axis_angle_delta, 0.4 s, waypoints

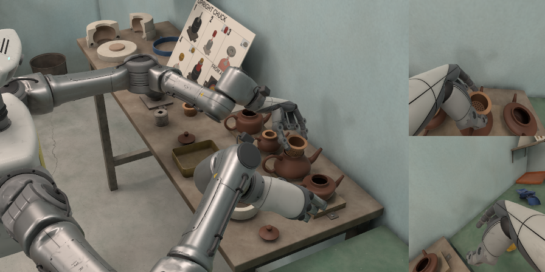R 611 -401 1032, 66 35 -67, 48 -88 1, 37, tips 13 14 134, 16 87 136, 7 47 80, -11 43 71. L 768 -134 973, 16 -56 -81, -94 -34 4, 36, tips 13 -14 134, 17 -84 136, 7 -48 68, -11 -47 60. Base. Camera 81 -1075 1766, 34 76 -56, 91 -42 -3

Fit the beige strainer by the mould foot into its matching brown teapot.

right position: 0.0 0.0 0.0; gripper: 3.7; thumb: -0.1 0.0 0.0; index: 0.0 0.0 0.0; middle: 0.0 0.0 0.0; ring: 0.0 0.0 -0.1
left position: -0.1 0.1 -0.4; rotation: -0.93 -0.36 0.01 4.1; gripper: 2.1; thumb: -0.2 -1.1 -0.1; index: 0.1 1.1 -0.1; middle: 0.0 0.0 0.0; ring: 0.0 0.1 0.0
base: 0.0 0.0 0.0
